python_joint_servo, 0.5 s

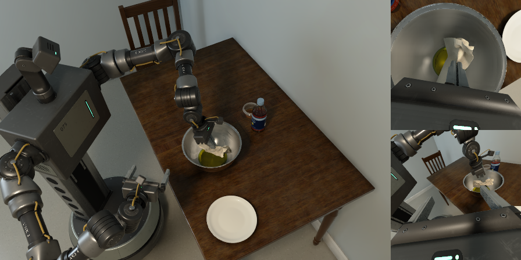R joints 67 43 -44 109 -60 34 -110, 477 -93 1064, -17 94 -30, 99 17 -2, 110. L joints 104 27 -112 103 -68 -11 -14, 597 203 873, 35 1 -94, 2 -100 0, 2. Torso joints 648. Camera 908 -574 2016, -28 57 -77, 93 35 -9
right.servo_j([1.169, 0.742, -0.770, 1.900, -1.044, 0.586, -1.919])
right.gripper.move(0.110)
left.servo_j([1.819, 0.472, -1.949, 1.796, -1.184, -0.191, -0.248])
left.gripper.move(0.002)
torso.move(0.648)

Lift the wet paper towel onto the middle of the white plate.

left.gripper.move(0.001)
